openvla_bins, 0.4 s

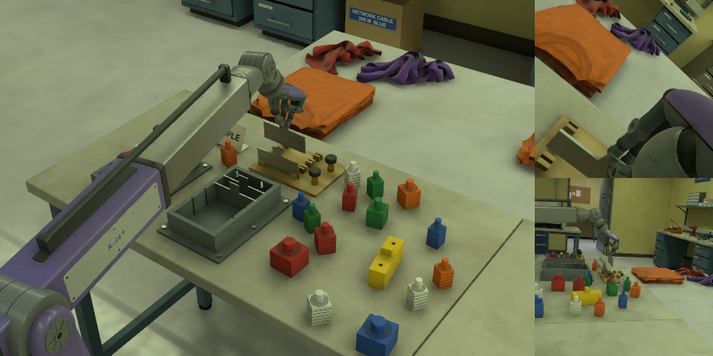R 40 -139 1877, 4 81 58, 61 -48 63, 0, tips 15 41 122, 23 55 121, 6 55 123, -8 28 65, -17 31 57. Base. Camera 1115, -3 -82 -58

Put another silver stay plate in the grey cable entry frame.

90 148 77 126 127 128 0 128 128 128 128 128 128 128 128 128 128 128 128 128 128 128 128 128 128
